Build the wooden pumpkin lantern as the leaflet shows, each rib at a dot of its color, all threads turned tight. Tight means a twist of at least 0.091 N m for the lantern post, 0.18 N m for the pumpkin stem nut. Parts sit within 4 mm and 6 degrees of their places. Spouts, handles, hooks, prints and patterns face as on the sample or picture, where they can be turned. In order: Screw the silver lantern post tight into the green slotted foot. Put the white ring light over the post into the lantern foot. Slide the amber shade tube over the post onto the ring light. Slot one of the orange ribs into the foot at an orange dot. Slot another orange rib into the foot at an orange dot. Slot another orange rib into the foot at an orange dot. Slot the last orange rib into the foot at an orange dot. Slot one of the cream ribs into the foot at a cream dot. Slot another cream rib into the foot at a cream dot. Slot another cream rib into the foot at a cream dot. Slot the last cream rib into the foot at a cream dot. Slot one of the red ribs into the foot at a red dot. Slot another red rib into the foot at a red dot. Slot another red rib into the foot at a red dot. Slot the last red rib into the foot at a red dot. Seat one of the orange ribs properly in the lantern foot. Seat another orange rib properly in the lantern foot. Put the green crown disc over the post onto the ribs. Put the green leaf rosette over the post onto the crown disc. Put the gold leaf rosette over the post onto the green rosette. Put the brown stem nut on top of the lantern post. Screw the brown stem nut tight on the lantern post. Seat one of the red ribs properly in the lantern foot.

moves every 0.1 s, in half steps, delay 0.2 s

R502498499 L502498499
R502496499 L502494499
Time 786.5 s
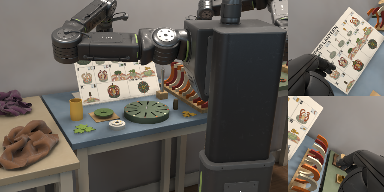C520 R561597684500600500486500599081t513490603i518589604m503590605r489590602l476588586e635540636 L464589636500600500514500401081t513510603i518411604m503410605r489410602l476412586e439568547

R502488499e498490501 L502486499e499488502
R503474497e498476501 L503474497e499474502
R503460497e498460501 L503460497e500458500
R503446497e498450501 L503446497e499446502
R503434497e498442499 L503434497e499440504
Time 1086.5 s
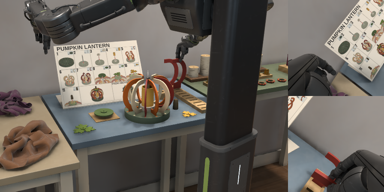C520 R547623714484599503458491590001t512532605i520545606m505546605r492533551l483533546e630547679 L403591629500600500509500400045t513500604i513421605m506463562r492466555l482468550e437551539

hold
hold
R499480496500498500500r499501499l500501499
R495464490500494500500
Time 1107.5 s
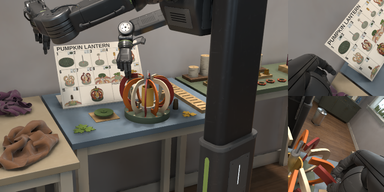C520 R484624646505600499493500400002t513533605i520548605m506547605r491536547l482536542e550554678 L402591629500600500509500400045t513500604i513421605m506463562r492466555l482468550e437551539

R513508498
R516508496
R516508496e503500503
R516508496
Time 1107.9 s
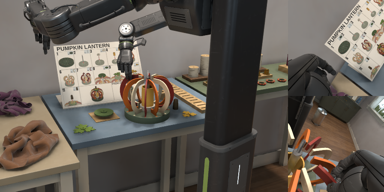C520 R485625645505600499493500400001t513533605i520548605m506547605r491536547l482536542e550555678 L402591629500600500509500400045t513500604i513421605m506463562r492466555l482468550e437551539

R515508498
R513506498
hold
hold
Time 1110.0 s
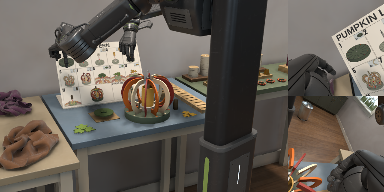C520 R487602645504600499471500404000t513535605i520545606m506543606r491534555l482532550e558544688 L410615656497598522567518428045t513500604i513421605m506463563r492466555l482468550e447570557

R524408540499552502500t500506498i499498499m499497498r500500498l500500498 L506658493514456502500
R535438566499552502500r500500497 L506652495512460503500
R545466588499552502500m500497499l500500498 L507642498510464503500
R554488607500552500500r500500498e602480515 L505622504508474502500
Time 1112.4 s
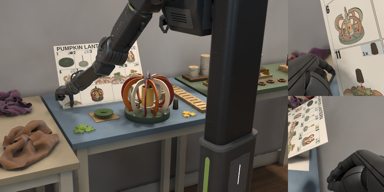C520 R529591735500600499403500525000t513537604i520544605m506542606r492535551l482534546e613529692 L410660658486594531588526461045t513500604i513421605m506463563r492466555l482468550e472582585

hold
Rm500497499
hold
R497496495 L500496494
R495496494
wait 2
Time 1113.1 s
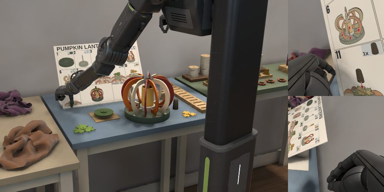C520 R529591735500600500403500525000t513537604i520544605m505542606r492535551l482534546e613529692 L410660658486594531588526461045t513500604i513421605m506463563r492466555l482468550e472583584

R499498496
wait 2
L510494503
L521494508
L532496513
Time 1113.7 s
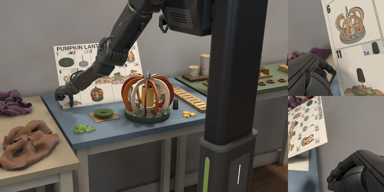C520 R529591735500600500403500525000t513537604i520544605m505542606r492535551l482534546e613529692 L410660658486594531588526461045t513500604i513421605m506463563r492466555l482468550e472583584

L539496517
L544496519
L548496520
L550498521
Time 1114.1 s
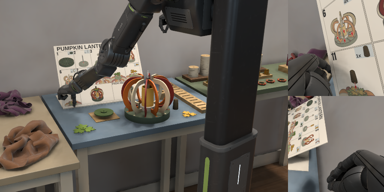C520 R529591735500600500403500525000t513537604i520544605m505542606r492535551l482534546e613529692 L413660660486594531588526461045t513500604i512421605m506463563r492466555l482468550e474584583

L550498521
L550498521
L548496520
L548498520
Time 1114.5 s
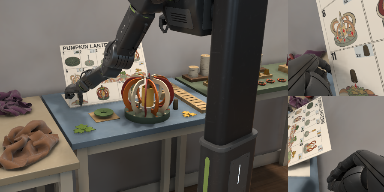C520 R529591735500600500403500525000t513537604i520544605m505542606r492535551l482534546e613529692 L420660663486594531588526461046t513500604i512421605m506463563r492466555l482468550e479586584

L548498520i501501500
L546498520
L543498519
L532498511
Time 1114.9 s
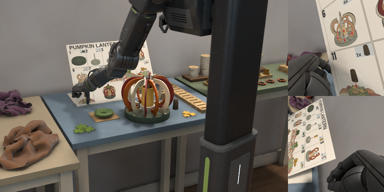C520 R529591735500600500403500525000t513537604i520544605m505542606r492535551l482534546e613529692 L428660667486594531588526461046t513500604i512421605m506463563r492466555l482468550e483587585

hold
L508498500
hold
hold
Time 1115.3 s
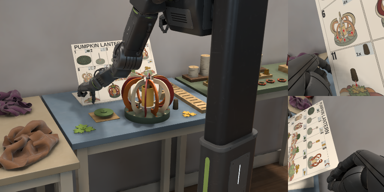C520 R529591735500600500403500525000t513537604i520544605m505542606r492535551l482534546e613529692 L434660670486594531588526461046t513500604i513421605m506463563r492466555l482468550e486588586

hold
L499492496
L497472489e496512472
L493450479t500497500i500504500
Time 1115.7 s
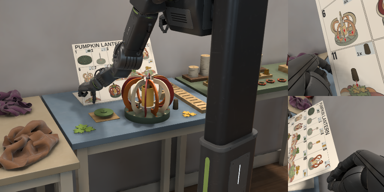C520 R529591735500600500403500525000t513537604i520544605m505542606r492535551l482534546e613529692 L434660670486594531588526461045t513500604i513421605m506463563r492466555l482468550e486588586

L500436473500506500500t500492500i500509500
L506434473498514499500t500488500i500513500
L521444479498526499500t500489500i500513500
L532456484496538499500t500490500i500512500
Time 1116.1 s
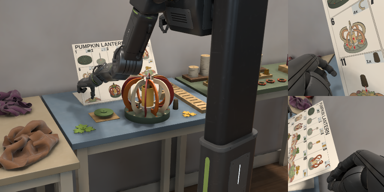C520 R529591735500600500403500525000t513537604i520544605m505542606r492535551l482534546e613529692 L433653668486594531588526460038t513496604i513427605m506463563r492466555l482468550e486591580

L543466489496546499500t500491500i500512500
L546470491496550499500t500492500i500507500
L548472491497552497500t500491500i500505500
L548472491497554497500t500499499i500503499
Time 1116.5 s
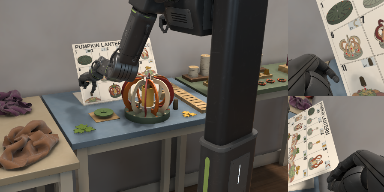C520 R529591735500600500403500525000t513537604i520544605m505542606r492535551l482534546e613529692 L438646666492595531578525443018t513483605i513443605m506463563r492466555l482468550e482593569

L548472491497554497500t500495499i501508498m500500498r500500498l500499499
L548472491497554497500t500497500i500502500m499500500r499500500l500500501
L548472491495554496500l500500501
L548472493495554496500t500500501i499496501m500500501r500500501l500500501
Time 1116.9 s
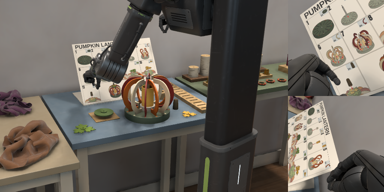C520 R529591735500600500403500525000t513537604i520544605m505542606r492535551l482534546e613529692 L446641665502595530560523423009t513478604i514449604m506463562r492466555l482467549e473590561

L546472492495552496500t500496499i500504499m500500499l500500499e420442497
L546472491495552496500t500499500i499500500m501500500l501500500
L546472491495552496500t500496499i500503499
L545472490495552496500t500500501i500498501m500500501l500500501
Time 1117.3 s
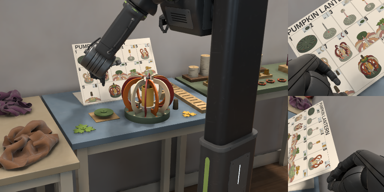C520 R529591735500600500403500525000t513537604i520544605m505542606r492535551l482534546e613529692 L455637664511596525536520409006t513475604i513449605m505463562r492466555l482467550e462584558

L544472492496552499500
L546470492496552499500
L546470492496554501500
L547468495496554501500
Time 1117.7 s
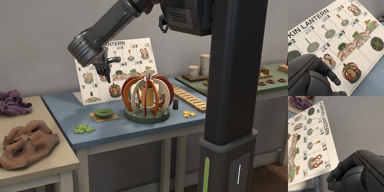C520 R529591735500600500403500525000t513537604i520544605m505542606r492535551l482534546e613529692 L462634663518597519509517402006t513474605i513447606m505464562r492466555l482467550e452575560

L547470495496554501500
L547470495498552501500
L549468496497552503500
L550468494497552503500
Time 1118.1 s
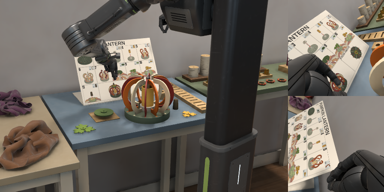C520 R529591735500600500403500525000t513537604i520544605m505542606r492535551l482534546e613529692 L469630662521597511484515402006t513474605i513447606m505464563r492466555l482467551e446568564

L552470494497554503500
L550470494497554503500
L550470494497554503500
L552470494497552503500
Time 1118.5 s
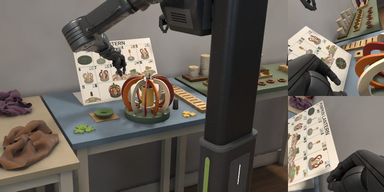C520 R529591735500600500403500525000t513537604i520544605m505542606r492535551l482534546e613529692 L478625661521598503454512412006t513474605i513447606m505464563r492466555l482467551e446565569

L552470492495552503500
L552472492495552503500
L550472492495552503500
L550472492497552503500
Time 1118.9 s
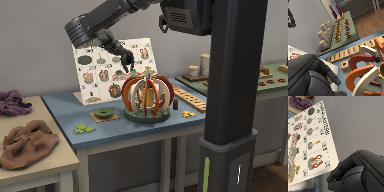C520 R529591735500600500403500525000t513537604i520544605m505542606r492535551l482534546e613529692 L486621660519598495431510428006t513474605i513447606m505464563r492466555l482467551e447564575

L548472493497548503500
L542480493498542501500
L528498496498530501500
L518514495
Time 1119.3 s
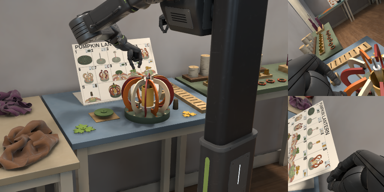C520 R529591735500600500403500525000t513537604i520544605m505542606r492535551l482534546e613529692 L493617659515598488414507450006t513474605i513447606m505464563r492466555l482467551e449562583

L509518496500510500500
L504514495
L501506496500502500500
hold
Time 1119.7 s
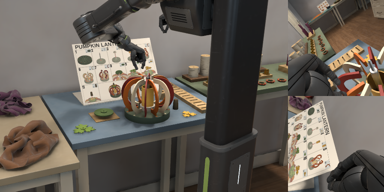C520 R529591735500600500403500525000t513537604i520544605m505542606r492535551l482534546e613529692 L496618659513598486409506459006t513474605i513447606m505464563r492466555l482467551e452563587

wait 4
L499500498
hold
hold
hold
L500508494
L498520491501500502500e502502501
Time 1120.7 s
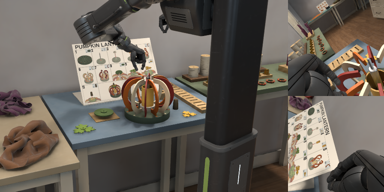C520 R529591735500600500403500525000t513537604i520544605m505542606r492535551l482534546e613529692 L496619659513598486409506460006t513474605i513447606m505464563r492466555l482467551e452563587

L498530491e506506502
L500534494e509508505
L501532496
L501526496
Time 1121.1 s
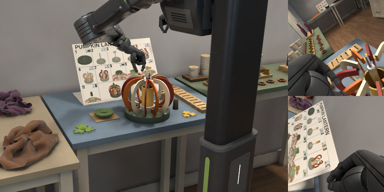C520 R529591735500600500403500525000t513537604i520544605m505542606r492535551l482534546e613529692 L496621658512598486409506460006t513474605i513447606m505464563r492466555l482467551e452563587

L501516496
hold
hold
Lt500495500i500504500
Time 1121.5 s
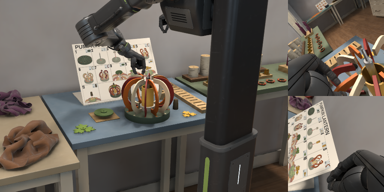C520 R529591735500600500403500525000t513537604i520544605m505542606r492535551l482534546e613529692 L496626658512598486409506460006t513474605i513447606m505464563r492466555l482467551e454565587

Lt499493500i500506500
Li500506500
Lt500493499i501506499
Lt500496499
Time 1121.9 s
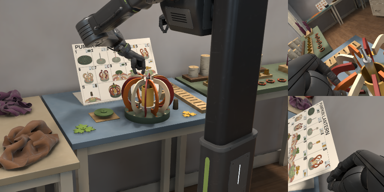C520 R529591735500600500403500525000t513537604i520544605m505542606r492535551l482534546e613529692 L496626658512598486409505460002t513471605i513450606m505464563r492466555l482467551e454565587

L501498498499500502500t501493498i501506498m500500499r500500499l500500499
L502498499t501491497i501509497m500500497r500500497l501500498
L506498500499500504500
L506500500499500504500t501491497m500500497l501500498
